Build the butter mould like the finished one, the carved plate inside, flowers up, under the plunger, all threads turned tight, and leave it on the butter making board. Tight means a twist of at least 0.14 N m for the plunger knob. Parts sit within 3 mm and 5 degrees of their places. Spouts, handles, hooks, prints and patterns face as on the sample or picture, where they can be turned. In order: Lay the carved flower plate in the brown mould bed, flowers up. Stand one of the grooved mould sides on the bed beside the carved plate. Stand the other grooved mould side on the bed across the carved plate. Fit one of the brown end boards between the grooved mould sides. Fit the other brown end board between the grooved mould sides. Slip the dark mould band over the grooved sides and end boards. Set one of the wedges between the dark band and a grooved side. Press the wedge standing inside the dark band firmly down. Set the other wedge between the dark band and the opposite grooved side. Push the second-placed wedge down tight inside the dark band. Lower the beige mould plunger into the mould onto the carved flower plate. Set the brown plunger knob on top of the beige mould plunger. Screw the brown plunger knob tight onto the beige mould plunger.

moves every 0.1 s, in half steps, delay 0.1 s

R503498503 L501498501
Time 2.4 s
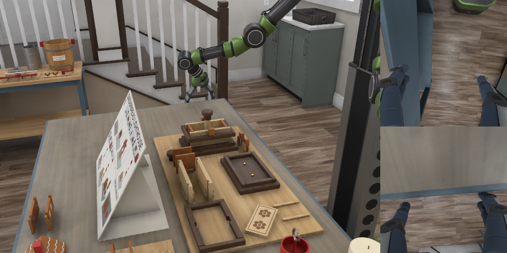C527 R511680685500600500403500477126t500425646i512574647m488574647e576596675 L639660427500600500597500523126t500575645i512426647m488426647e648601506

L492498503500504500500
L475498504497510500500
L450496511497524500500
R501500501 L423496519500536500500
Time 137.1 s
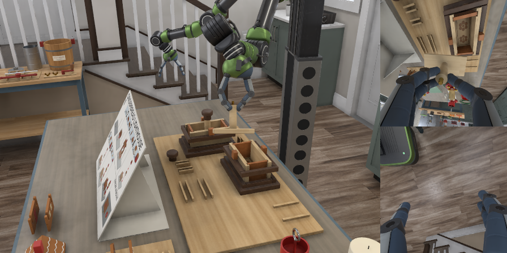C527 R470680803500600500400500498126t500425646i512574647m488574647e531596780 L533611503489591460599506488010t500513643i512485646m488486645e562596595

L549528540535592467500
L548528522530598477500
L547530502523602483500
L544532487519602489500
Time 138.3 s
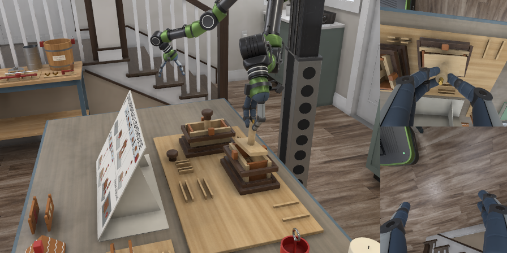C527 R470680803500600500400500498126t500425646i512574647m488574647e531596780 L547627504491600498523500403010t500513643i512485646m488486645e576603598

L504498502
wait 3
L503496503
hold
hold
L501496504503504500500
L500496503506506500500
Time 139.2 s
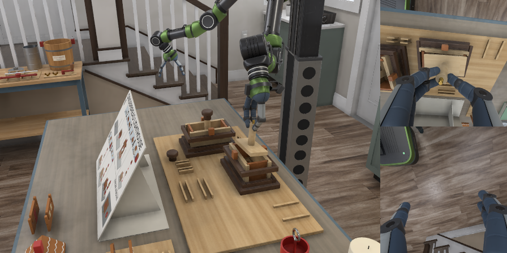C527 R470680803500600500400500498126t500425646i512574647m488574647e531596780 L548628504491600497523500403010t500513643i512485646m488486645e576604599

L498494501507508499500
L497494503507508499500t500479490i500523488
hold
hold
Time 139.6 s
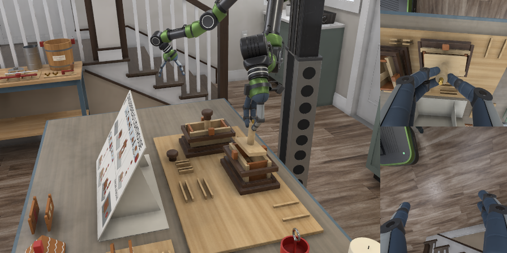C527 R470680803500600500400500498126t500425646i512574647m488574647e531596780 L547627504491600501520503402010t500513643i512485646m488486645e576603597

hold
hold
L503500503
L503502503
L501506502
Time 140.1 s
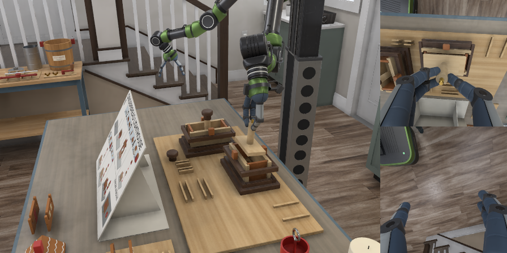C527 R470680803500600500400500498126t500425646i512574647m488574647e531596780 L547627505491600502518504402010t500514644i512486645m488487645e576602597

L501506502
L501508502
L503506503498500501500
L503506503
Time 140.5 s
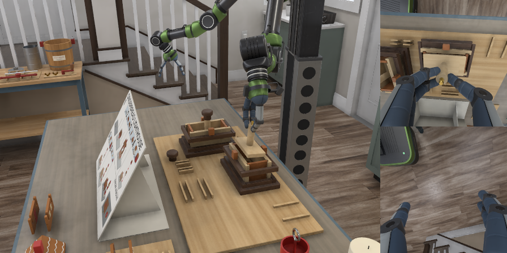C527 R470680803500600500400500498126t500425646i512574647m488574647e531596780 L547629504491600502518504402010t500514644i512486645m488487645e576602597

L504504505
L504506505
L504506505
L503506503502500499500
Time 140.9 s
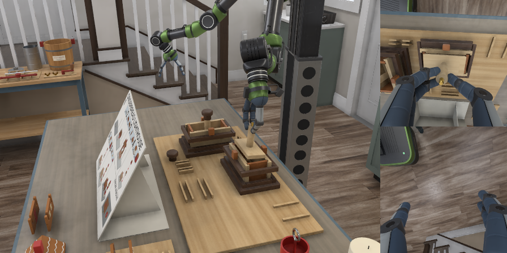C527 R470680803500600500400500498126t500425646i512574647m488574647e531596780 L547630505491600502518503402010t500514644i512486645m488487645e576603598

L500506500503500497500
L496510498505500493500
L495512497506500492500t500477489i500523489
L493512498506500492500
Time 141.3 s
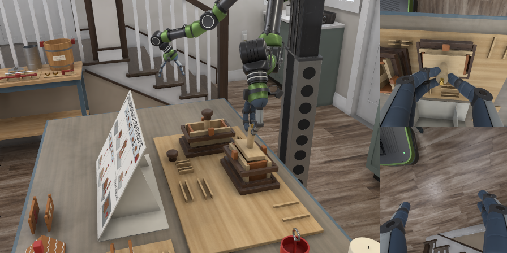C527 R470680803500600500400500498126t500425646i512574647m488574647e531596780 L547631504492600503518504402010t500514644i512486645m488487645e576602597

L494514500506500492500
L496516501508500491500
L503496503498500501500
hold
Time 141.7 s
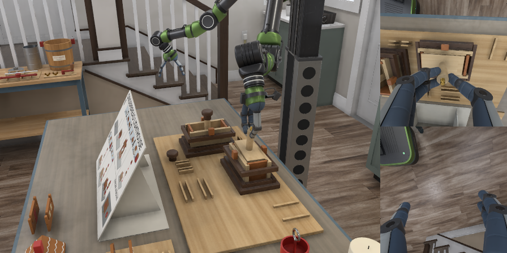C527 R470680803500600500400500498126t500425646i512574647m488574647e531596780 L546633503497600506519507402010t500515644i512487645m488488644e574600595

hold
hold
Lt500475488m500518492
hold
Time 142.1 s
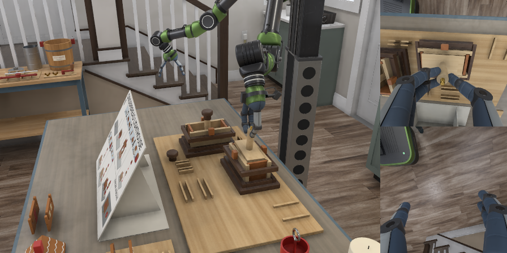C527 R470680804500600500400500498126t500425646i512574647m488574647e531596780 L546632503495600505519506402010t500515644i512487645m488488644e574601595

L503496503
L503488503
L503478503t500476488i500521490m500518492
L504474505497500503500
L505474506494500502500
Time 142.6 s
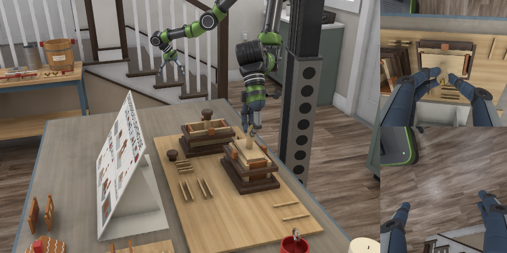C527 R470680803500600500400500498126t500425646i512574647m488574647e531596780 L546631503495600505519506402010t500515644i512486645m488488645e574601595

L506480510488498505500
L508486512484498506500
L506490513481498506500
L506490513484498506500t500477489i500520490m500517493
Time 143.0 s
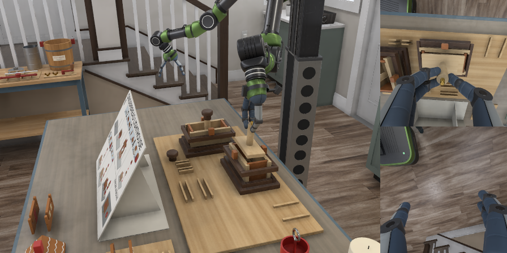C527 R470680803500600500400500498126t500425646i512574647m488574647e531596780 L546628504493600500519501402010t500515644i512486645m488488645e575603598

L506494510490500503500
L505496506494500502500
hold
hold
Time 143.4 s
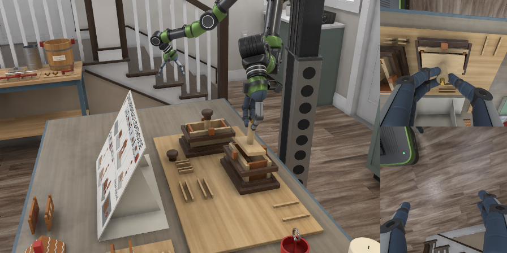C527 R470680804500600500400500498126t500425646i512574647m488574647e531596780 L547627505491599493520495402010t500515644i512486645m488487645e577606602

hold
hold
L501500502
L501504502
L503506500498500501500
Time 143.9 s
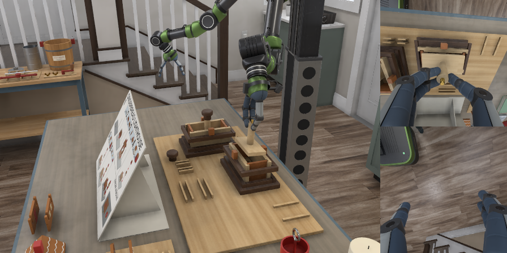C527 R470680803500600500400500498126t500425646i512574647m488574647e531596780 L547628505490599492520494402010t500515644i512486645m488488645e577606602

L503506500
L504506502
L504506502
L504506505
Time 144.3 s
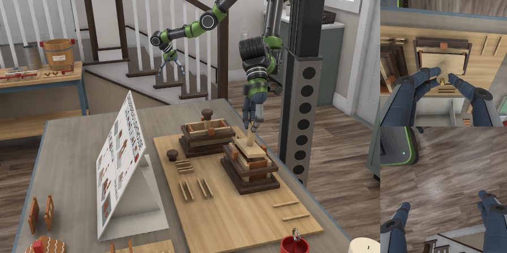C527 R470680803500600500400500498126t500425646i512574647m488574647e531596780 L547629505490599492520494402010t500515644i512486645m488488645e577606602

L504506505
L504506505
L501506502
L499506498503500497500
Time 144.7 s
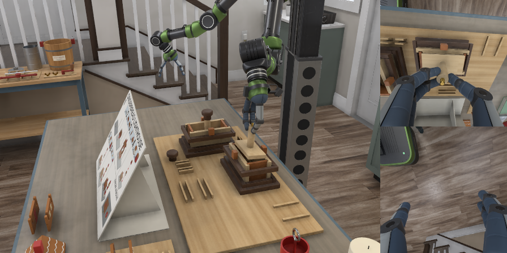C527 R470680803500600500400500498126t500425646i512574647m488574647e531596780 L547630505490599492520494402010t500515644i512486645m488487645e577607603

L497506497505500496500
L495508497508500494500
L495510497508500494500
L493510495506500492500
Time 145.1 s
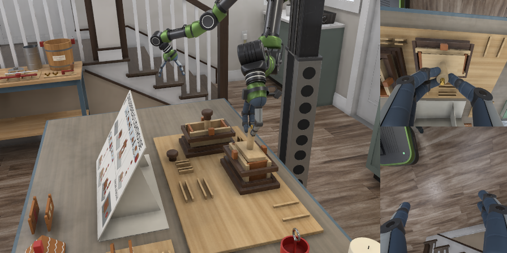C527 R470680803500600500400500498126t500425646i512574647m488574647e531596780 L546632505492600494520496402010t500515644i512486645m488488645e576606602

L495510497506500492500
L497510497506500492500
L499510498
L500512500
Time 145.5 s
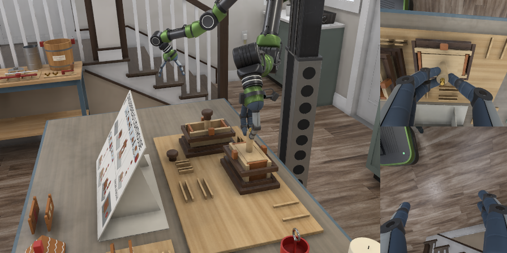C527 R470680803500600500400500498126t500425646i512574647m488574647e531596780 L545634504497600498520499402010t500515644i512486645m488488645e574604599

L501514502i500519491m500516493
L503512503
L503512503
L503512503
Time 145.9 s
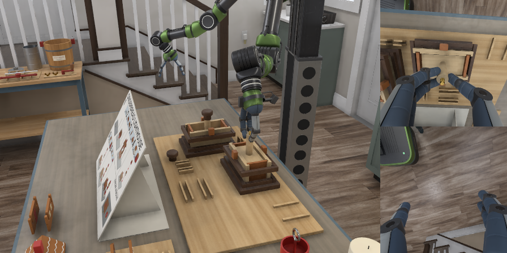C527 R470680803500600500400500498126t500425646i512574647m488574647e531596780 L545637504498600499519499402010t500515644i512486645m488487645e574603599

L501514502
L501514502500500500500
L501512502
L501512502
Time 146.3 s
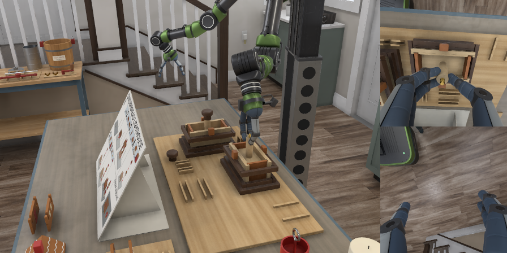C527 R470680803500600500400500498126t500425646i512574647m488574647e531596780 L545639503498600499519499402010t500515644i512486645m488487645e574604599

L501512502
L501512502
L504512502
L504512502
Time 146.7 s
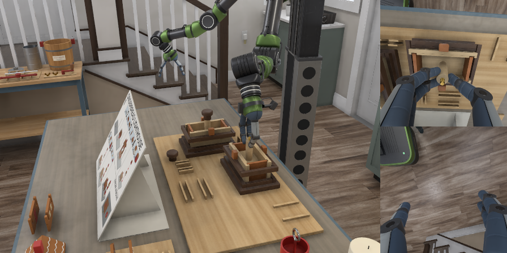C527 R470680803500600500400500498126t500425646i512574647m488574647e531596780 L545642503498600499519500402010t500515644i512486645m488487645e574604600

L503512503
L501512502
L501510502
L501510502
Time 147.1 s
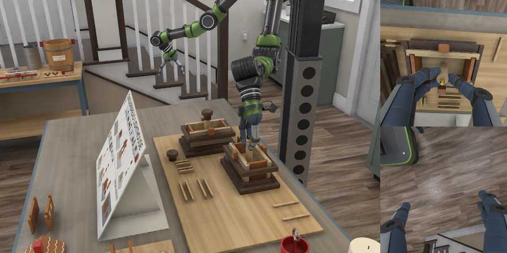C527 R470680803500600500400500498126t500425646i512574647m488574647e531596780 L545644503498600499519500402010t500515644i512486645m488487645e575604600

L503508503
L503506503
L503504503
hold
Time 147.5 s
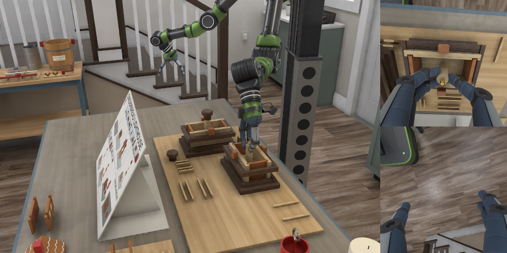C527 R470680803500600500400500498126t500425646i512574647m488574647e531596780 L545645503498600499519499402010t500515644i512486645m488487645e575605600

hold
L501500502t500480491i500516493m500514494
L503500500t500491497i500507498m500506498
L503498500t500501500i500499500m500499500
L503496500t500502500i500498500m500498500
L501484502t500503500i500498500m500497500
L501470502t500503500i500497500m500497500
L501454502t500511500i500489500m500488500
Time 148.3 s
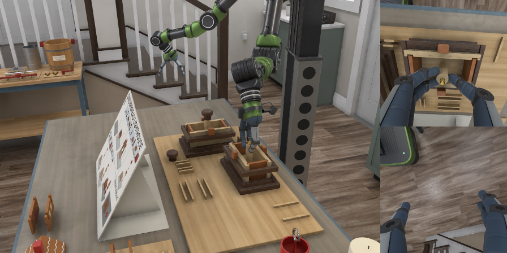C527 R470680804500600500400500498126t500425646i512574647m488574647e531596780 L545645503498600499519500402016t500517645i512483645m488485645e575604600

L498446504t500517501i500482501m500482501
L479446512500502500500i500485501
L453454524502504499500
L420476539502508499500t500504500m500496500
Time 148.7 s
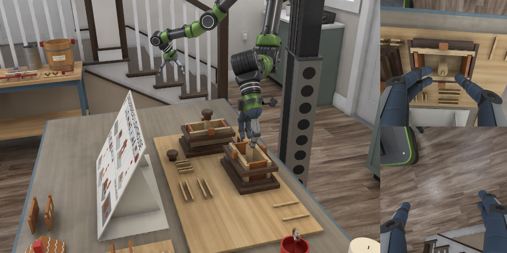C527 R470680803500600500400500498126t500425646i512574647m488574647e531596780 L544638503498600499519499402046t500532646i512468646m488469646e574603599

L395496552502510499500
L379514558502512499500
L373526563503512500500
L373532563503514500500
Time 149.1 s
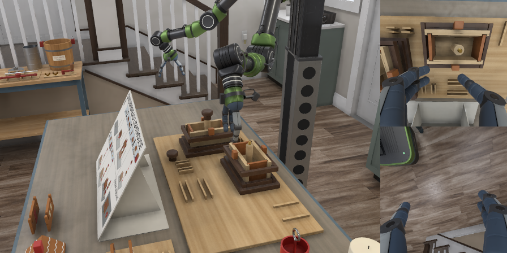C527 R470680803500600500400500498126t500425646i512574647m488574647e531596780 L529636510498600500515500401053t500536646i512465646m488466646e568603601

L370534563503516500500
L371534562502516499500
L371534562502516499500
L377538559502514499500
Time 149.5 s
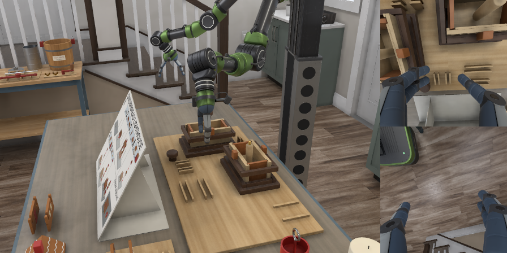C527 R470680804500600500400500498126t500425646i512574647m488574647e531596780 L508641520499600501507501400053t500536646i512465646m488466646e559601604

L385540556503512500500
L401544550503510500500
L417546544501508502500
L442548531
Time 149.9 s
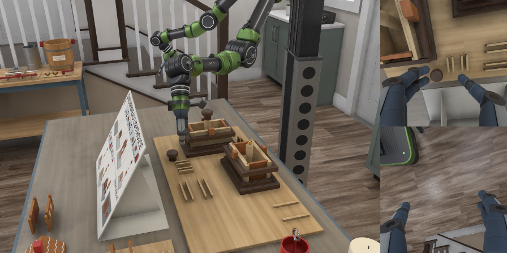C527 R470680804500600500400500498126t500425646i512574647m488574647e531596780 L489648528500600503500503400053t500536646i512465646m488466646e550598606

L464546520500504500500
L485532510
L495518507
hold
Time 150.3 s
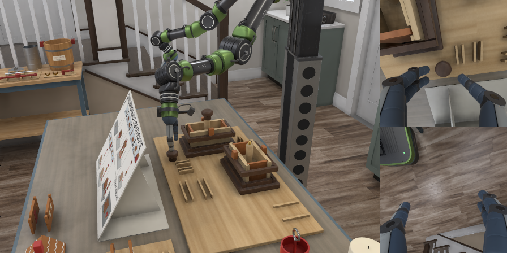C527 R470680804500600500400500498126t500425646i512574647m488574647e531596780 L482656532501600503497503400053t500536646i512465646m488466646e546595606

hold
hold
L503506500
L504516502498500501500
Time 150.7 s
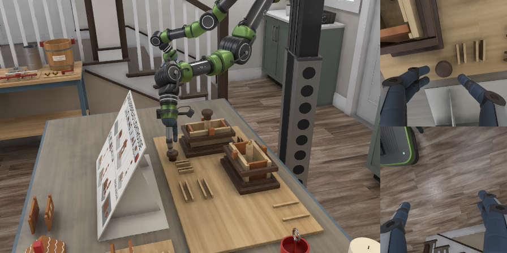C527 R470680804500600500400500498126t500425646i512574647m488574647e531596780 L481657532501600503497503400053t500536646i512465646m488466646e546595606

L503526500
L504532502
L504532502500500503500
L504530502
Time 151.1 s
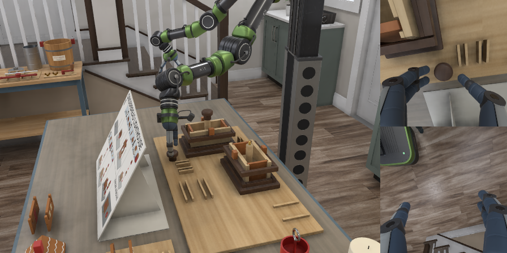C527 R470680804500600500400500498126t500425646i512574647m488574647e531596780 L481661532500600503497503400053t500536646i512465646m488466646e546595606

L504520502
hold
hold
hold
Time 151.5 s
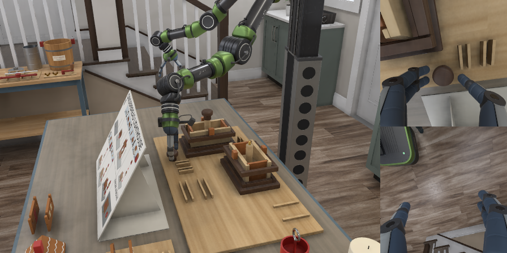C527 R470680804500600500400500498126t500425646i512574647m488574647e531596780 L482665532499600503497503400053t500536646i512465646m488466646e546595606

hold
L501498502t500492500i500508500m500508500
L501500502t500497499i500502500m500502500
Lt500486497i500510499m500510499
L503500503t500495500i500505500m500505500
L503502503t500497501
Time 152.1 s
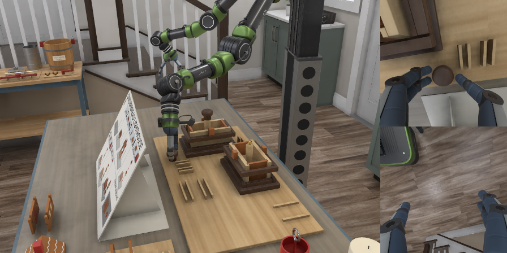C527 R470680804500600500400500498126t500425646i512574647m488574647e531596780 L481665532499600503497503400042t500529645i512470646m488470646e546595606

L503500503t500500501
L504490502t500487496i500509498m500509498
L503476500t500477491i500517495m500517495
L503456500
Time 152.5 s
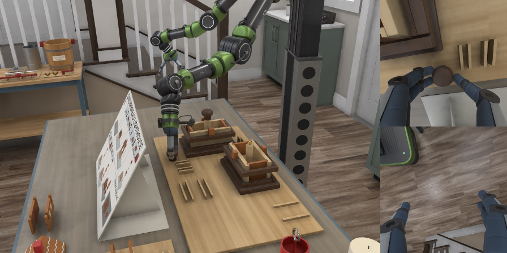C527 R470680804500600500400500498126t500425646i512574647m488574647e531596780 L481665532499600503497503400033t500525645i512474646m488475646e546595606

L501440502t500482493i500517495m500517495
L503418503t500484495i500516496m500516496
L503402503t500485496i500515496m500515496
L503396503t500486496i500514496m500514496
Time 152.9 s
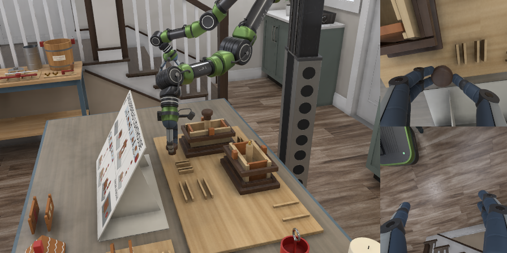C527 R470680803500600500400500498126t500425646i512574647m488574647e531596780 L481657532499600502497502400031t500523644i512475646m488475646e547596607

L503402503t500486496i500512497m500512497
L503418503t500488496i500511497m500511497
L503438503i500510497m500510497
L503460503t500489497
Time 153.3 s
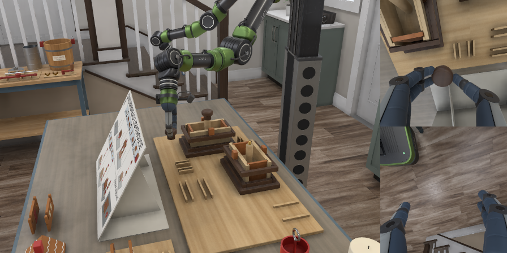C527 R470680804500600500400500498126t500425646i512574647m488574647e531596780 L481642532499600502497502400031t500524644i512475646m488475646e546595607

Lt500490497i500509498m500509498
hold
hold
hold
